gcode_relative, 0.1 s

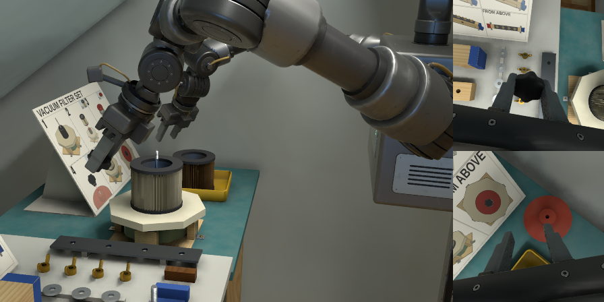R 705 -409 126, 46 -31 -83, -56 -83 0, 45. L 608 267 266, 55 1 -84, -5 -100 -4, 35. Base. Camera 207 1125 575, 19 -94 -29, -98 -21 4

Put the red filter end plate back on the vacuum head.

T1 G91 G1 X3.5 Y-14.0 Z-14.3 A0.0 B0.3 C-1.9 S45.0
T2 G91 G1 X0.0 Y0.0 Z0.0 A0.0 B0.0 C0.0 S25.5
